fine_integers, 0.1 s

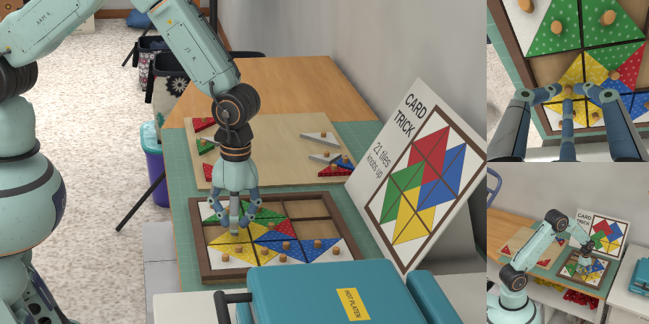R 446 -252 48, 0 0 -100, 78 -63 0, 22, tips 0 -19 146, 16 9 146, -16 9 146. Base. Camera 249 -1655 842, 14 90 -42, 99 -14 2
44586,-25220,4789,-28306,-13558,1,2165,0,-1902,14641,1630,931,14643,-1632,912,14621,0,0,0

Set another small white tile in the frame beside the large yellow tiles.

44652,-24038,6685,-28308,-13563,3,2315,0,-1984,14640,1741,1020,14652,-1728,987,14631,-1,5,1
